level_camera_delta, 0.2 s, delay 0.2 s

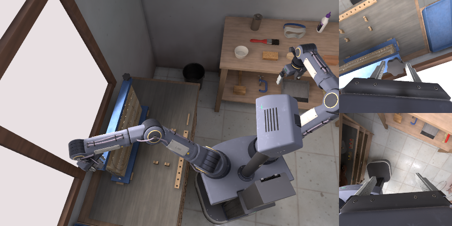R 558 1117 743, 0 100 0, 97 0 26, 110. L -455 1094 290, 0 100 0, -61 0 -79, 57. Base. Camera 1517, -8 89 45, 100 9 0

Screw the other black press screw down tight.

R500500500500500500500 L499500500500500500450 B500500500
